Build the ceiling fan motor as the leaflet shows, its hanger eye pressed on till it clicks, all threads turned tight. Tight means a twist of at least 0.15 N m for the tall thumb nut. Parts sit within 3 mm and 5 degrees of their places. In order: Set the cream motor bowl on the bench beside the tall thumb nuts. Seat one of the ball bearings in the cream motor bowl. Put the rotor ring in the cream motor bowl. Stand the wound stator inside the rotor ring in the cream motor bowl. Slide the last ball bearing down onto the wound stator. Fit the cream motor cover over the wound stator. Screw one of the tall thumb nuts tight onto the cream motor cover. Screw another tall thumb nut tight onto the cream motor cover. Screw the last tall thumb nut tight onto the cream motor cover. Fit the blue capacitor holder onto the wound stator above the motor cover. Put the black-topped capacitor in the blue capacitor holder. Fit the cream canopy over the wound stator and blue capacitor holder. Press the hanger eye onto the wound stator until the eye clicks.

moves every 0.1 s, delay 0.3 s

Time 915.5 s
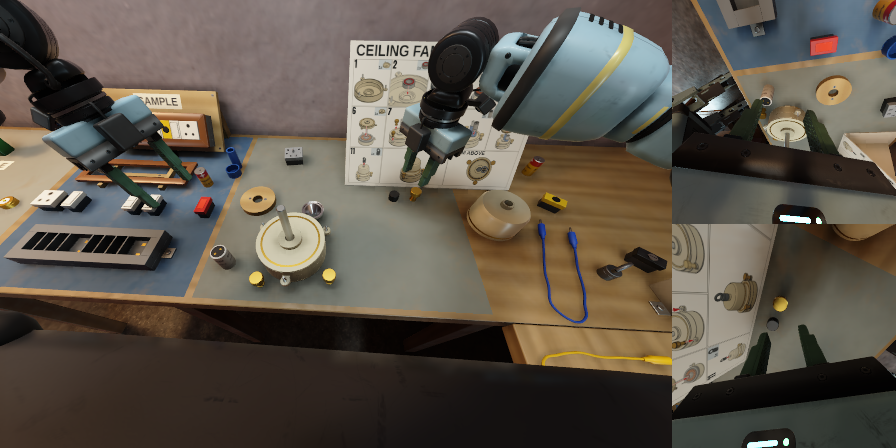C555 R539582341500600500549500413040e595529289 L423566317528595487543500590058e361531268

hold
R500500500 L500500500
hold
R500501501
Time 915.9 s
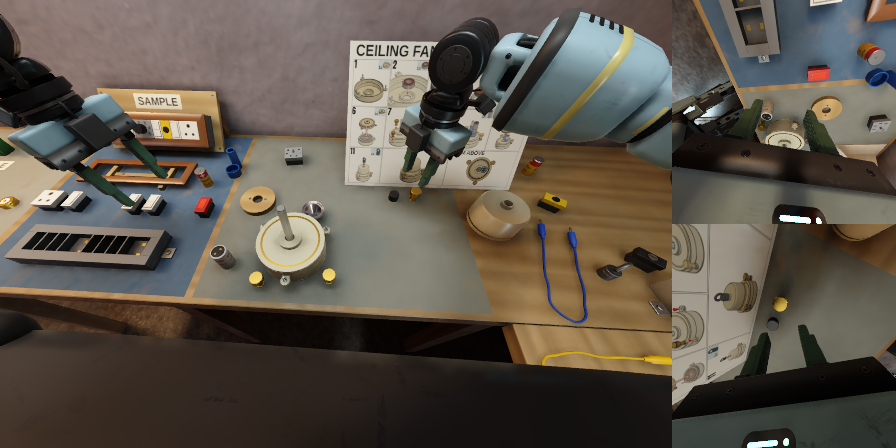C555 R539582341500600500550500413040e596529289 L415566318524597490539500592058e358532263

R504507502
R508514504
R512522507
R514526509
R511526507
R506523503
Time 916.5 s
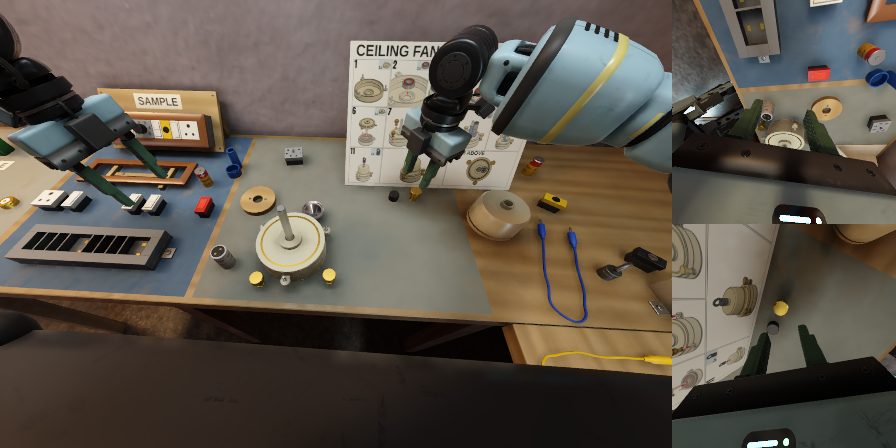C555 R540585341500600500550500413040e596531289 L415566318524597490539500592058e358532263

R502518501
R500512500
R500506500
R500502500
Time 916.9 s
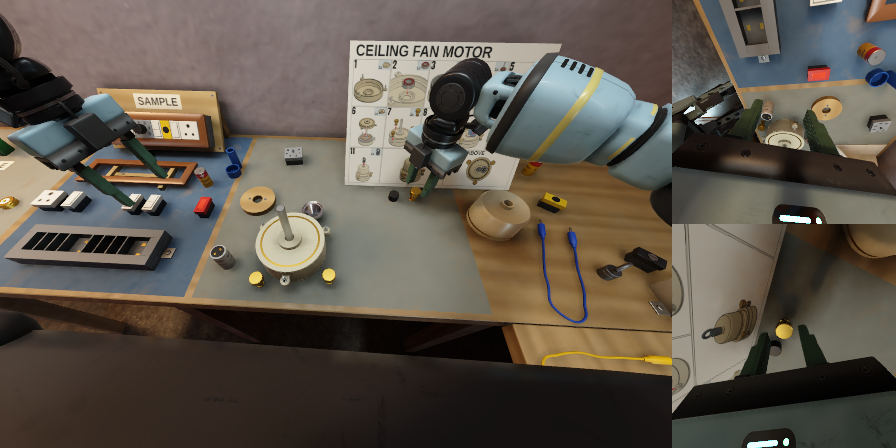C555 R545595344500600500550500413040e597537288 L415566318524597490539500592058e358532263

hold
R500500500500500500460
hold
R500500500
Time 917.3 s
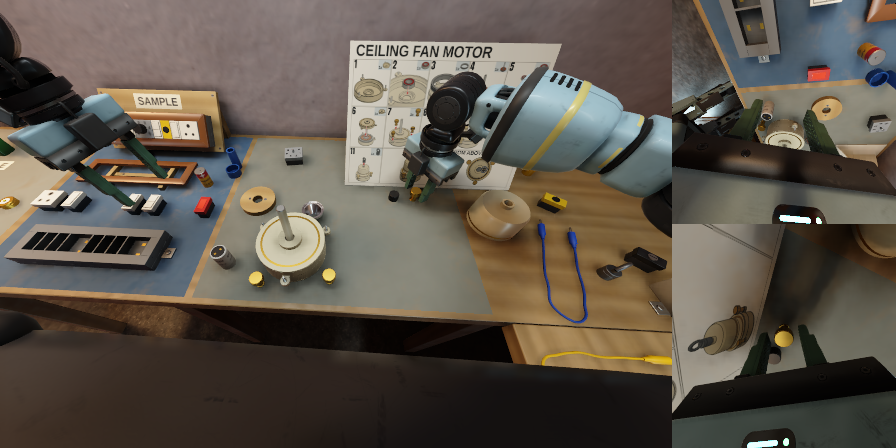C555 R545599344500600500550500413040e597538288 L415566318524597490539500592058e358532263

hold
hold
hold
R500491500
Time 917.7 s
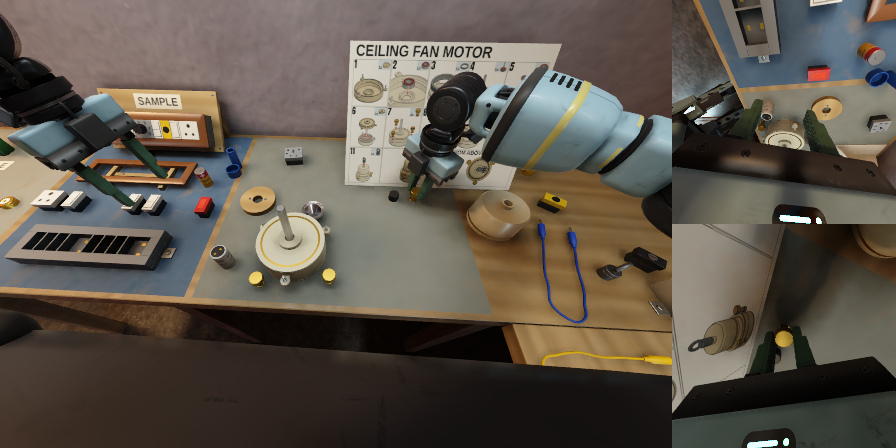C555 R545599344500600500550500413023e597538288 L415566318524597490539500592058e358532263

R500481500e499488501
R500469500e500481500
R499462499500499500500
R494466496500493500500
R489476492500487500500
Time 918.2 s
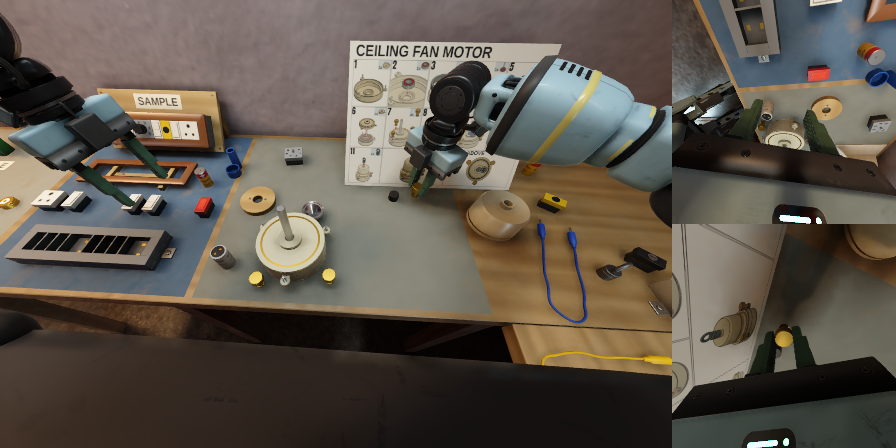C555 R545594344500600500550500413023e597537288 L415567318524597490539500592058e358532263

R485486490499483500500
R484491489499482500500
R483494489500482500500
R483495488501481500500
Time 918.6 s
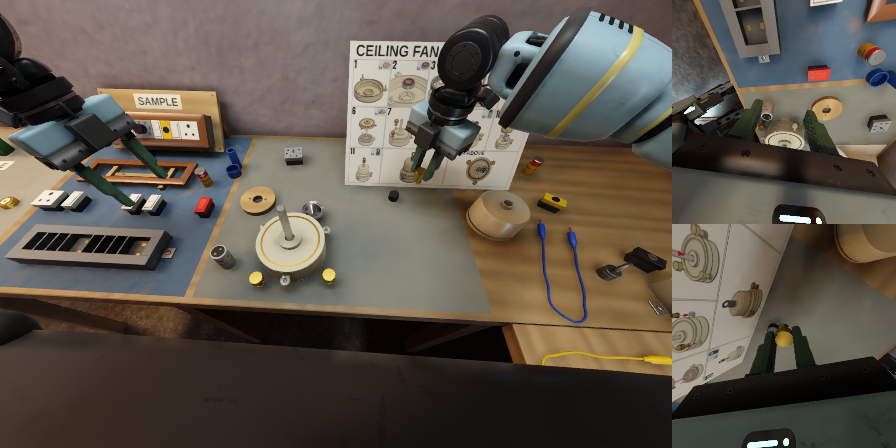C555 R542581342500600500560500420023e597530288 L415567318524597490539500592058e358532263

R480496486500477500500e493495503
R476496484500472500500
R472496481500468500500
R469497478500465500500
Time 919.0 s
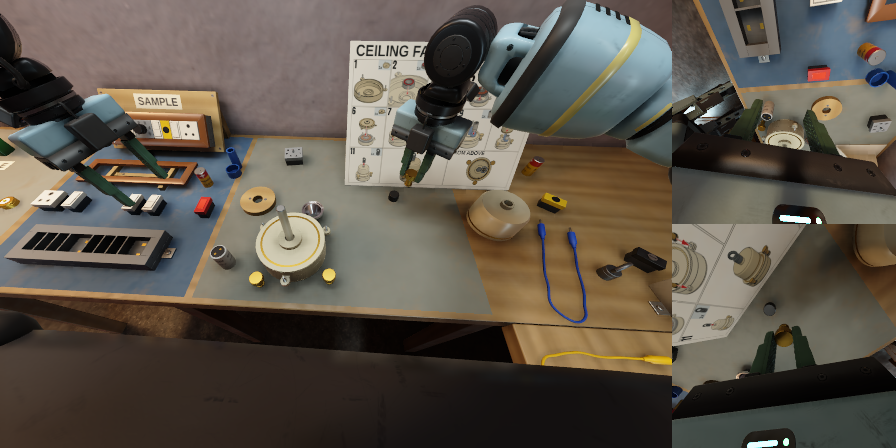C555 R534579337500600500580500441023e595529289 L415566318524597490539500592058e358532263

R468498477500463500500
R467498477500463500500e482498507
R467498478500463500500e480497507
R468499478500463500500e478497507
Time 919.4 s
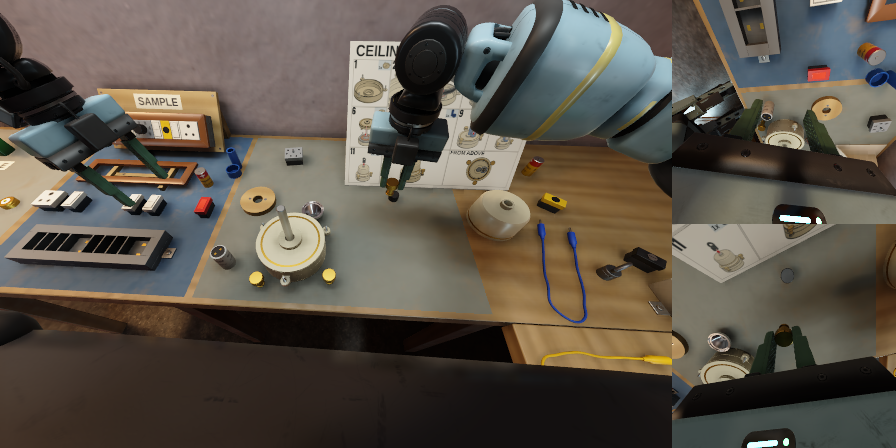C555 R522577329500600500599500486023e590528291 L415567318524597490539500592058e358532263

R468501478500463500500
R469503479500464500500
R473506481500469501500
R478509485500476501500
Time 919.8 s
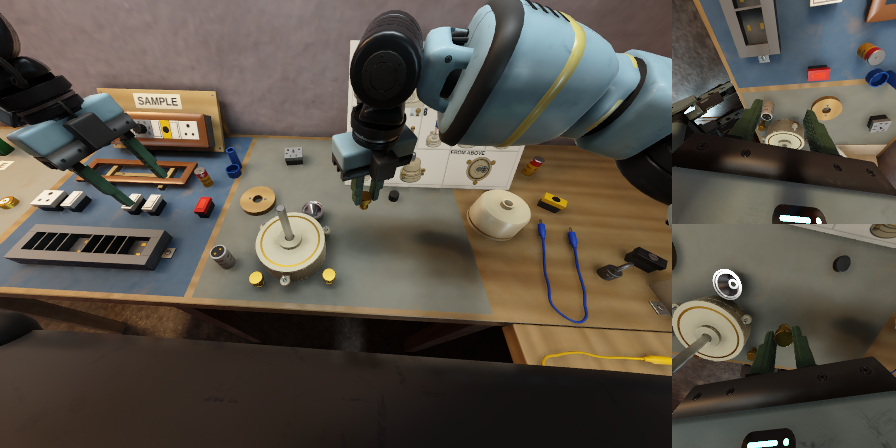C555 R508576319500600500592500540023e582527294 L415566318524597490539500592058e358532263

R487512491500485500500
R494514496500493500500
R499510499
hold
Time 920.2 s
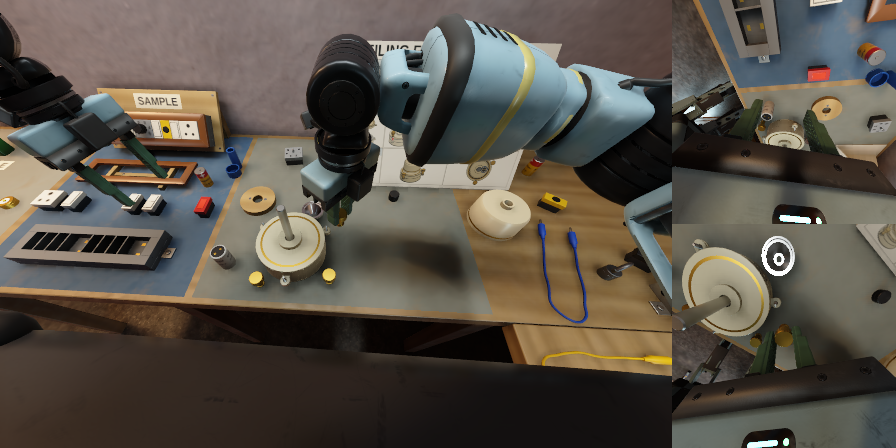C555 R497579312500600500567500574023e573529297 L415566318524597490539500592058e358532263

R500500500500500500500
hold
R499500501
R495500505
R490502509
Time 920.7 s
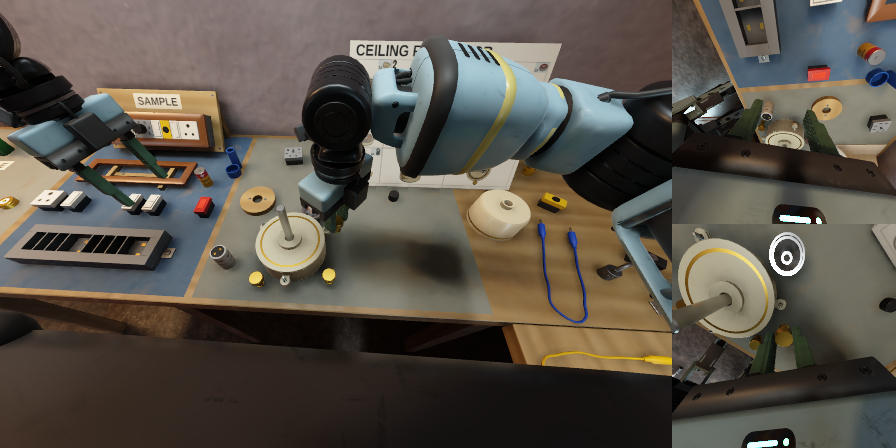C555 R496583311500600500565500576023e572532297 L415566318524597490539500592058e358532263

R488505511e486499502
R488508511
R492509507
R498509502
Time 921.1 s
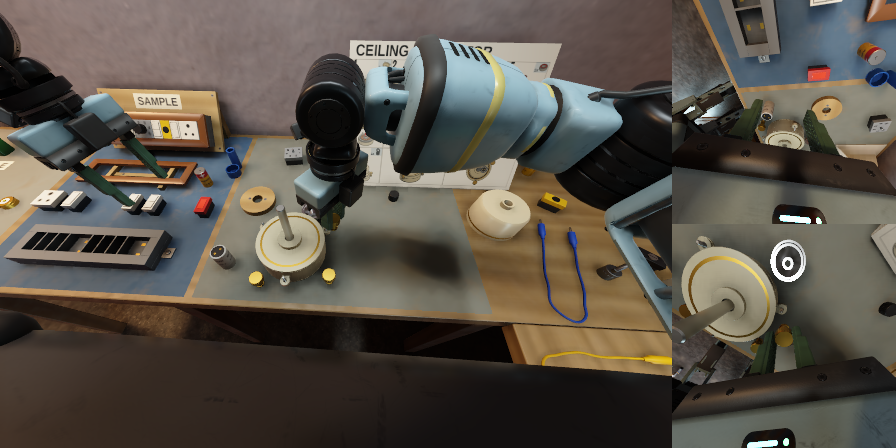C555 R494583313500600500565500576023e569532298 L415566318524597490539500592058e358532263

R500508500
R500508500
R500508500
R500507500
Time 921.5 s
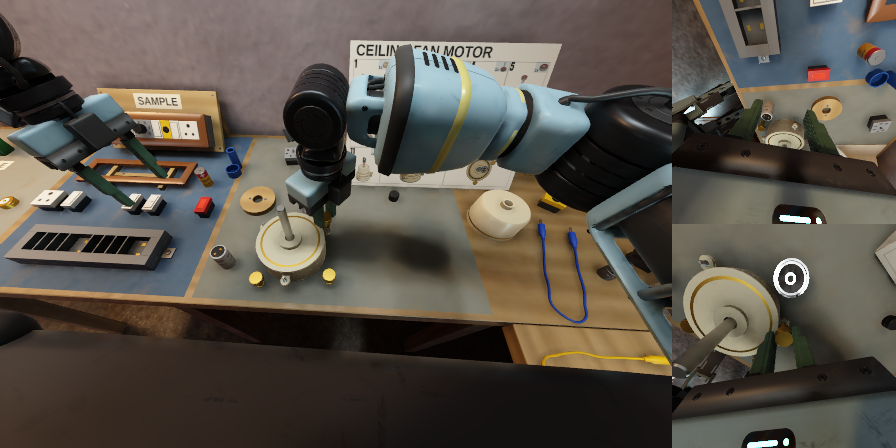C555 R491587316500600500565500576023e566533298 L415566318524597490539500592058e358532263

R500504500
hold
hold
R500503500500523500500
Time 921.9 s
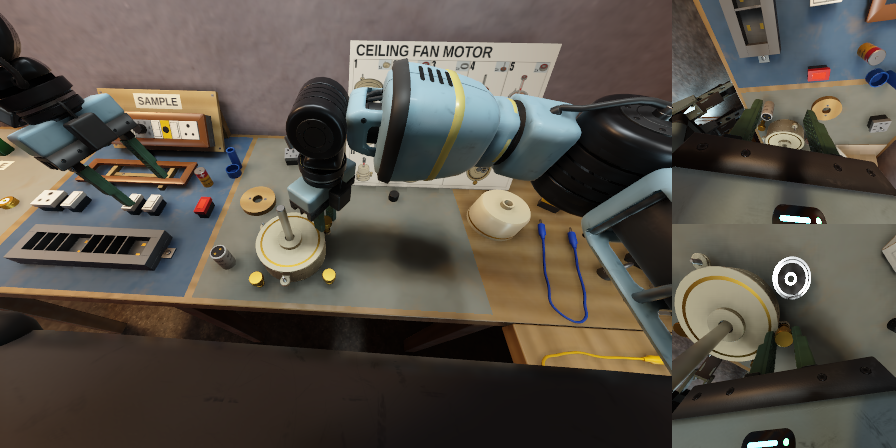C555 R491590316500600500565500576023e566535298 L415566318524597490539500592058e358532263

R500503500500546500500e500500500
R500503500499555500500
R500503500499556500500
R500503500499557500500e500500500
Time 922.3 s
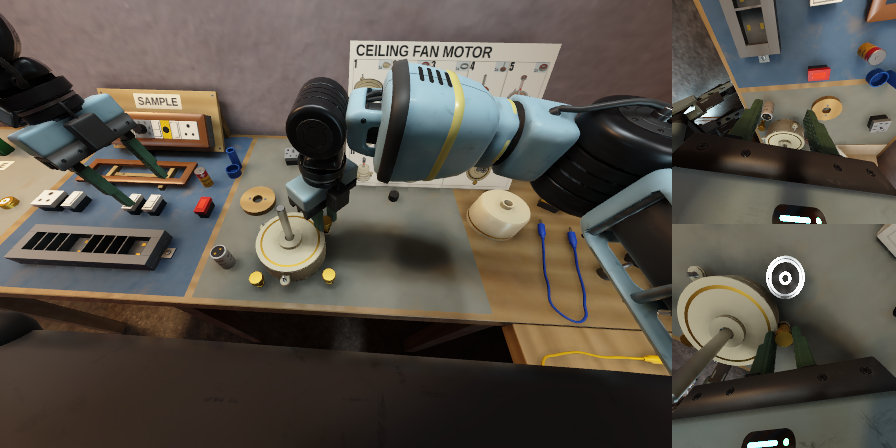C555 R491590317500600500580500560023e566535298 L415566318524597490539500592058e358532264

R499503500499557500500
R499503500499557500500
R499503500500557501500e501500500
R499503500500557501500
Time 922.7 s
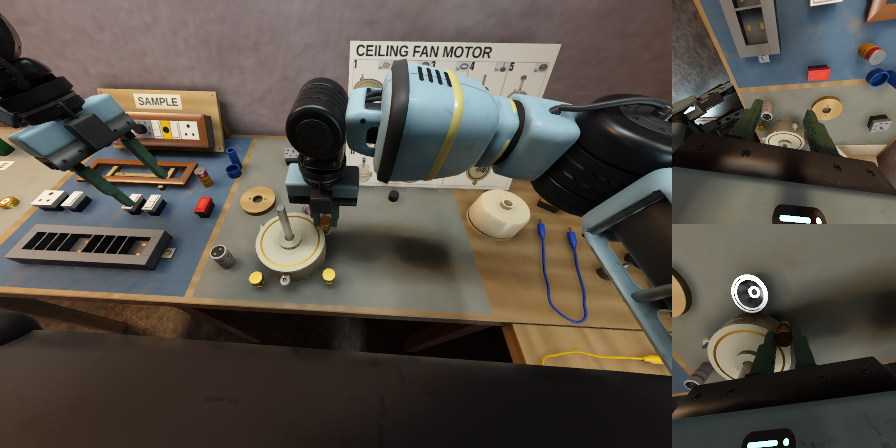C555 R491590317500600500599500483023e566535298 L415566318524597490539500592058e358532264

R499503500499557501500
R499503500499557501500e500500500
R499503500499557501500
R499503500500556500500
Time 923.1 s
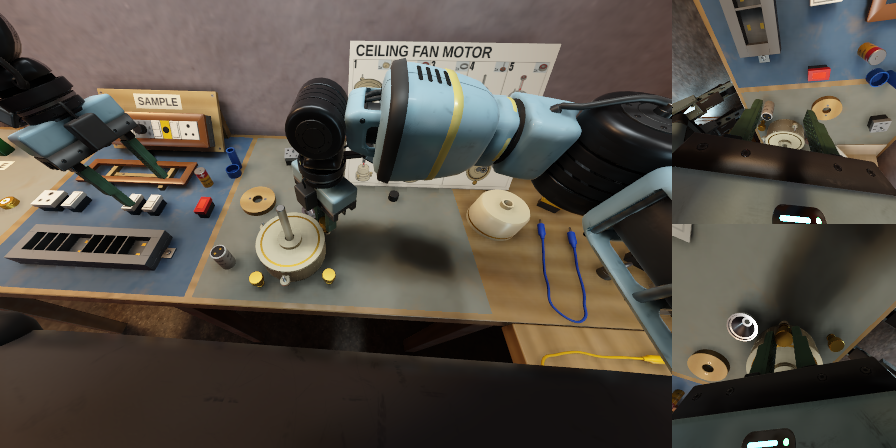C555 R491590317500600500554500416023e565534298 L415566318524597490539500592058e358532264

R499503500500556500500e500500500
R499503500499557501500
R499503501499557501500
R499503501500557501500e500500500
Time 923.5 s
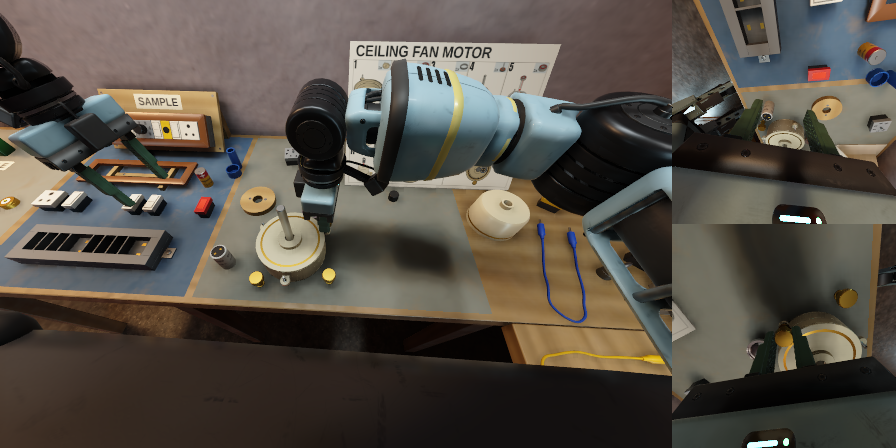C555 R491590316500600500475500403023e566534298 L415567318524597490539500592058e358532264

R499503501500557500500
R499503501499557501500
R499503501500557501500e500499500
R499503501500557501500
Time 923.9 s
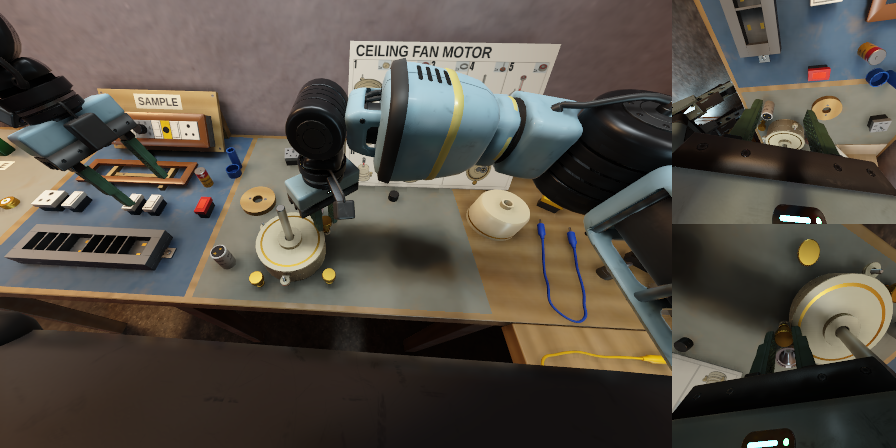C555 R491590316500600500412500453023e566534298 L415566318524597490539500592058e358532264

R499503501500557501500
R500503501500557501500e501499500
R500503501499557501500
R500503501499557501500
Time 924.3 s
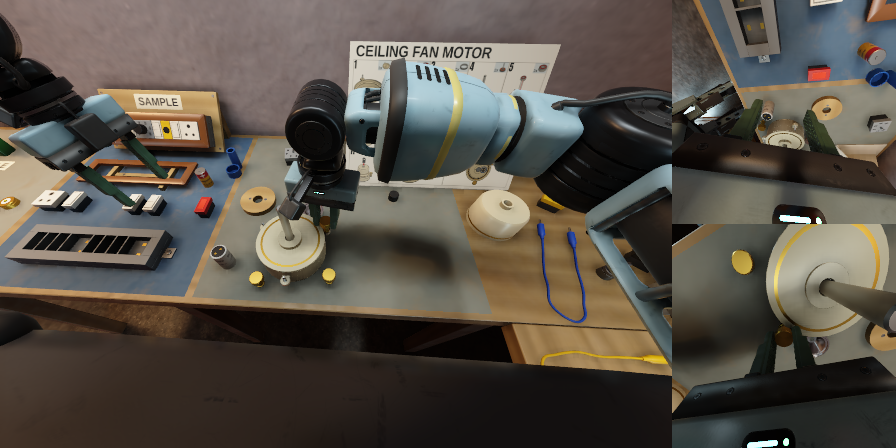C555 R491590316500600500406500533023e565533298 L415567318524597490539500592058e358532264

R500503501500553500500
R500503501500534500500e500498500
R500503501500513500500
hold
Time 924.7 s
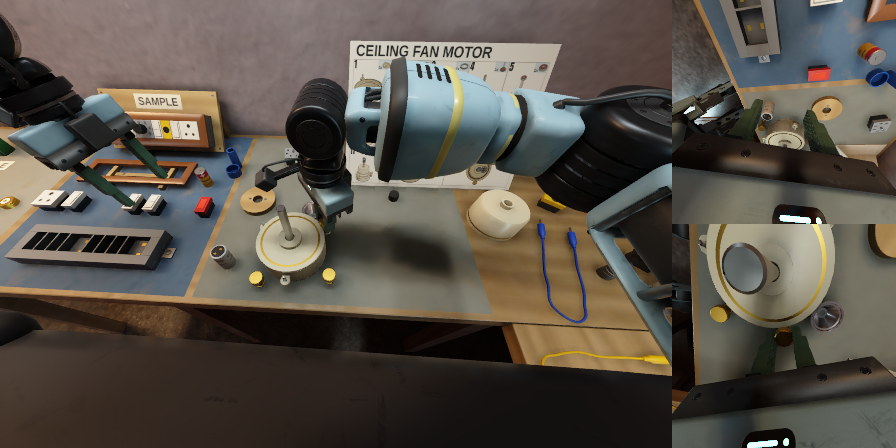C555 R491590316500600500460500592023e566533298 L415566318524597490539500592058e358532264

hold
R500503500500499500510
R500503500500493500509
R500501501500474500500
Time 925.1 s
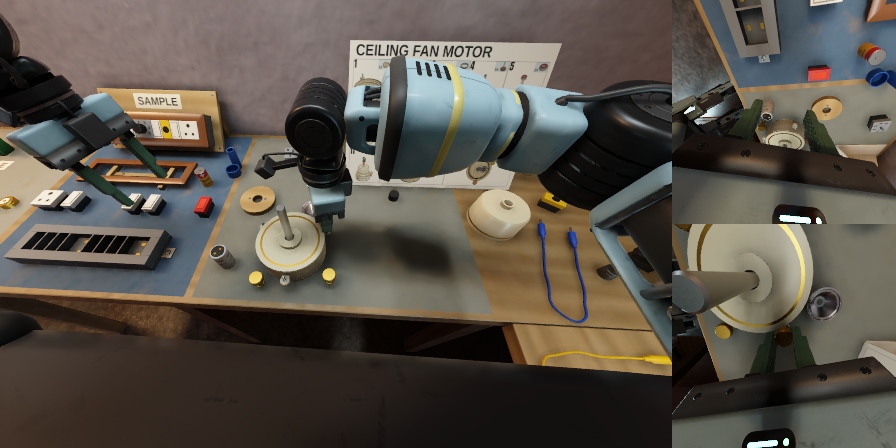C555 R491590316500600500479500598023e565532298 L415566318524597490539500592058e358532264

R500499500500455500500
R500500500500445500500e500501500
R500500500501444500500
R500500500501443500500
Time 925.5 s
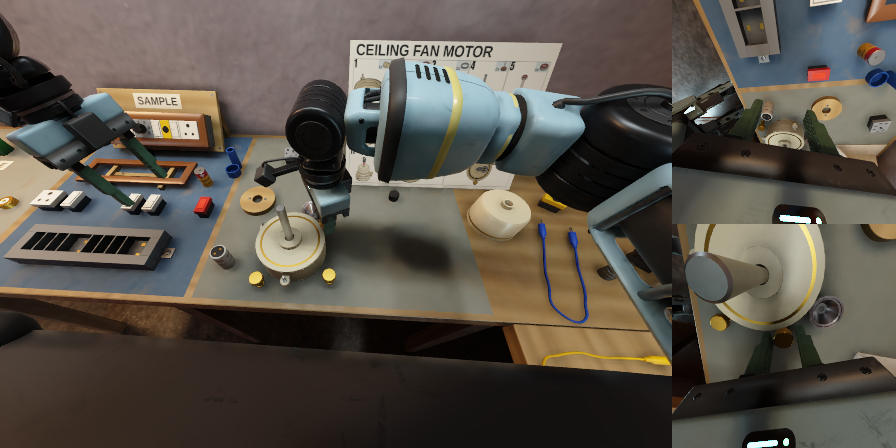C555 R491590316500600500454500589032e565533298 L415566318524597490539500592058e358532263

R500500500500443500500e500500500
R500500500500443500500
R500500500500444500500
R500501500500444500500e500501500
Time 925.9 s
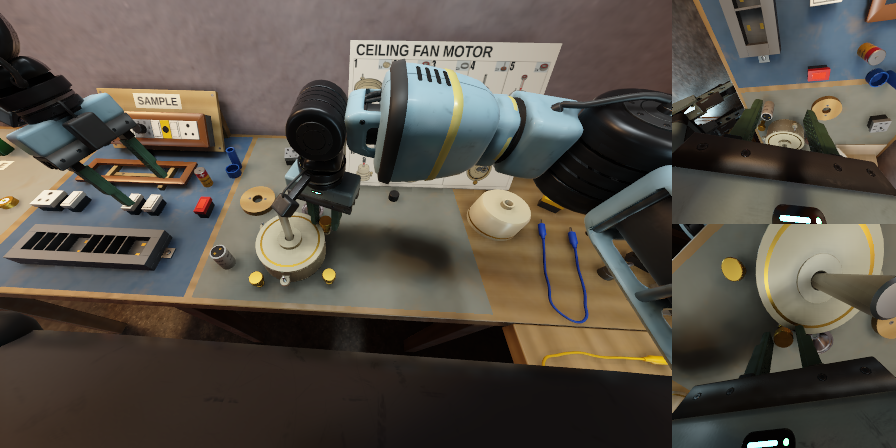C555 R491590316500600500404500526032e566534298 L415566318524597490539500592058e358532263

R500500500501443500500
R500499500501443500500
R500500500500443500500e499500500
R500500500500444499500
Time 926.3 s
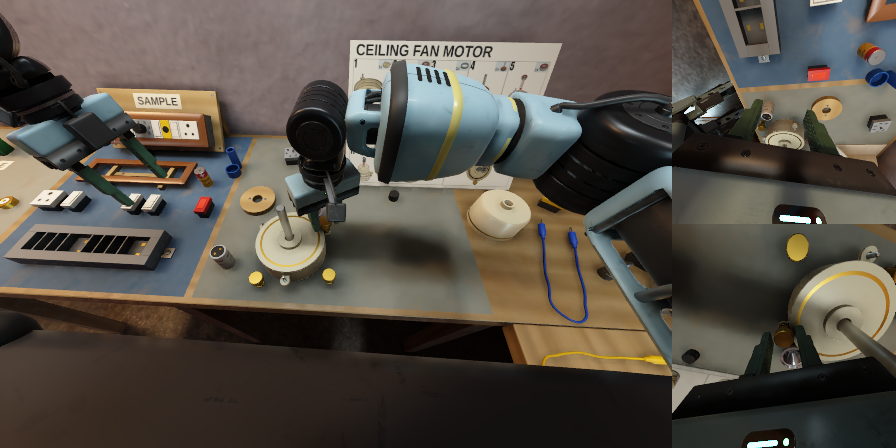C555 R491591316500600500415500447032e566534298 L415566318524597490539500592058e358532263

R500500500501444500500
R500500500501443500500
R501500500501443500500e501499500
R500500500500443500500
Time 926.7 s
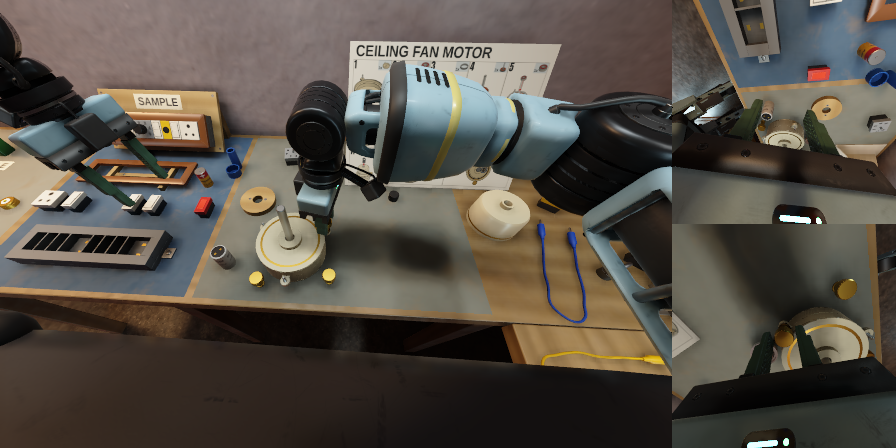C555 R491591316500600500483500401032e565534298 L415567318524597490539500592058e358532263

R500500500500443500500
R500500500500444500500e500499500
R500501500501444500500
R500500500501443500500
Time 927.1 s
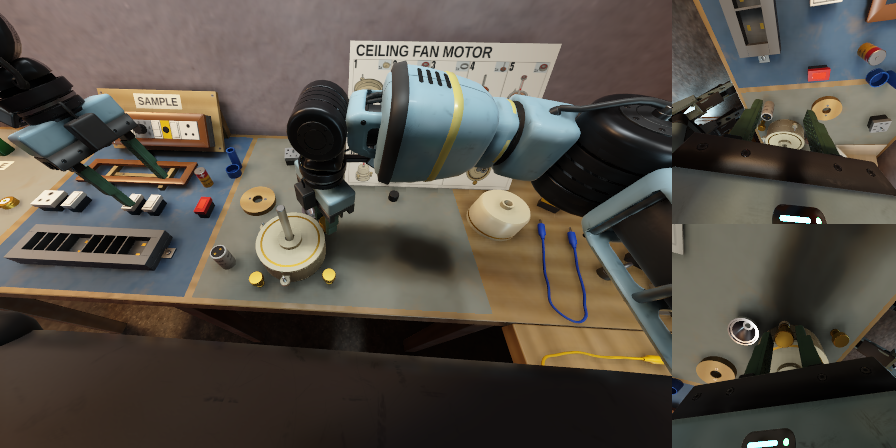C555 R491590316500600500562500421032e566535298 L415566318524597490539500592058e358532263

R500500500501443500500
R500500500501443500500e500498500
R500500500500444500500
R500500500500444499500
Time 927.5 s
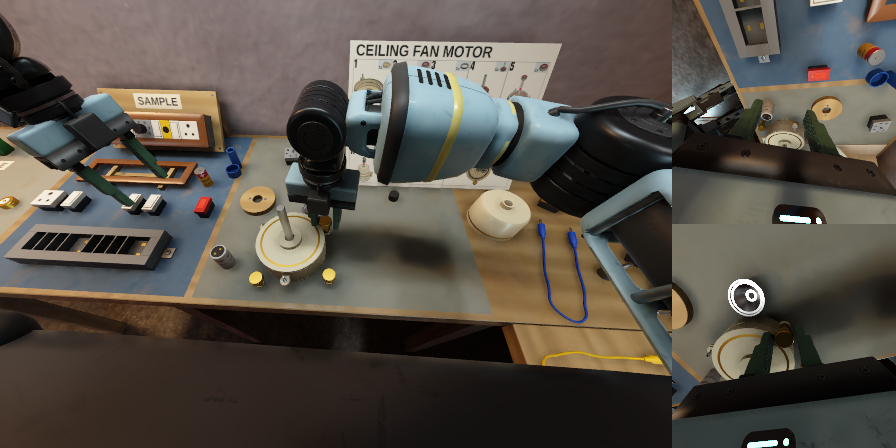C555 R491590316500600500600500493032e566535298 L415566318524597490539500592058e358532263

R500500500500447500468
R500500500500468500500e500498500
R500500500500495500500
R500500500500524500500
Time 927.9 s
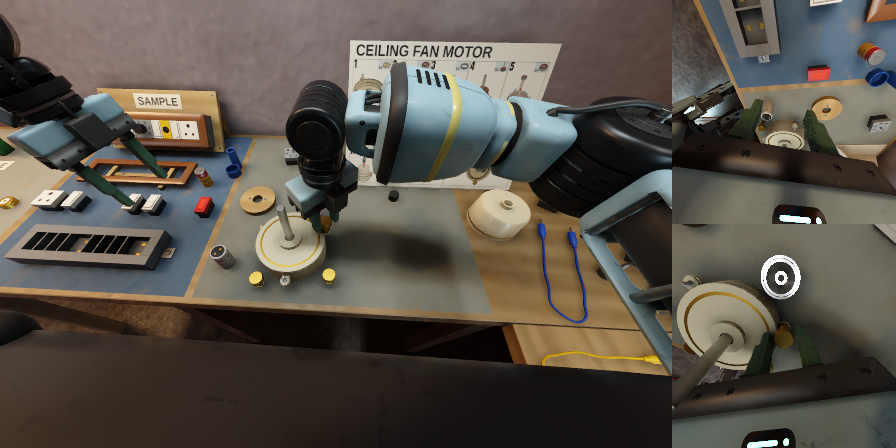C555 R491591316500600500573500569030e565535298 L415566318524597490539500592058e358532263

R500500500500545500500
R500500500500555500500e500499500
R500500500500557500500
R500500500500557500500
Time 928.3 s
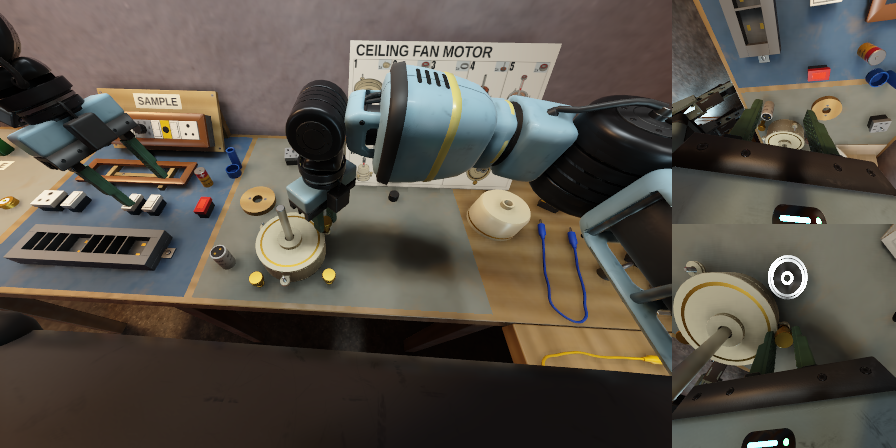C555 R491591316500600500577500564023e565535298 L415566318524597490539500592058e358532263

R500500500500557500500e500498500
R499500500500556500500
R499500500500556500500
R499500500500557501500e500499500
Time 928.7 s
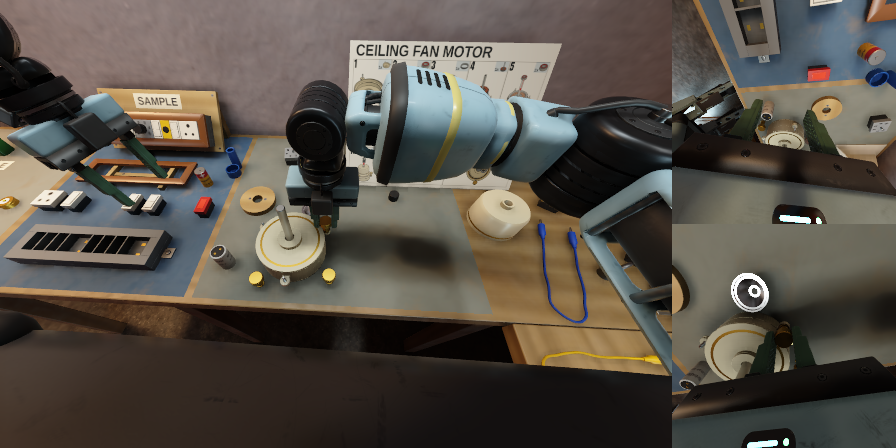C555 R491591316500600500599500486023e566535298 L415566318524597490539500592058e358532263

R499500500500557501500
R499500500499557501500
R499500500499557501500e501499500
R499500500500556501500
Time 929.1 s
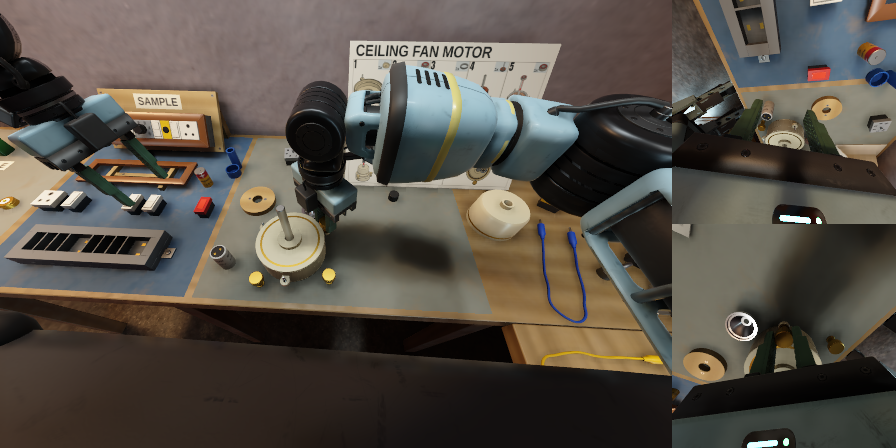C555 R491591316500600500557500418023e565535298 L415566318524597490539500592058e358532263

R499500500500556500500
R499500500499557500500e499498500
R499500500500557501500
R499500501500557501500
